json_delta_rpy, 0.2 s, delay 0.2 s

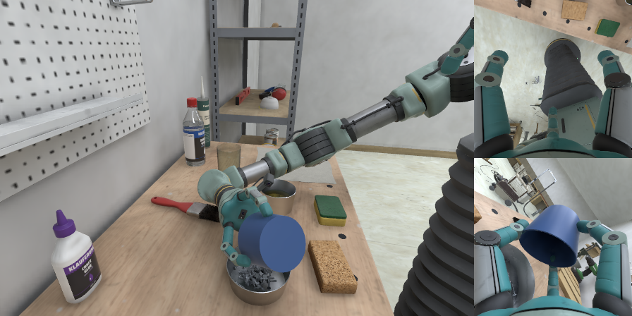R 584 -244 123, 13 98 13, 86 -18 47, 83, tips 0 -50 146, 42 25 146, -43 26 147. L 379 -55 395, 0 0 -100, 0 -100 0, 142, tips 0 82 147, 71 -41 147, -71 -41 147. Camera 808 2 415, -50 -76 -41, -84 55 1

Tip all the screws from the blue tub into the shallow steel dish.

{"right": {"position": {"x": 1.0, "y": 4.2, "z": 0.1}, "rotation": {"roll": -7.6, "pitch": 0.1, "yaw": 0.5}, "grip": 0.48}}
